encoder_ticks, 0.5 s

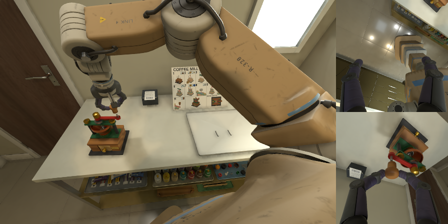R joints 122 -4 -117 66 -70 17 76, 539 -90 269, 39 -3 -92, 8 100 0, 23, tips 0 -21 145, 0 19 146. L joints 170 21 -142 98 -81 66 -133, 317 298 439, 0 0 -100, 0 -100 0, 126, tips 0 75 146, 0 -74 147. Torso joints 510. Base. Head -36 42. Camera 89 -48 587, 60 -44 -67, -58 -81 0
3432,2001,722,2803,1257,2241,2910,23,0,-21,145,0,19,146,3977,2287,436,3163,1132,2798,538,126,0,75,146,0,-74,147,510,0,0,2048,1642,2523

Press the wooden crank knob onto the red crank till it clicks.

3431,2009,723,2811,1259,2235,2911,9,0,8,131,0,-21,121,3976,2288,435,3163,1132,2798,537,126,0,75,146,0,-74,147,510,0,0,2048,1642,2523
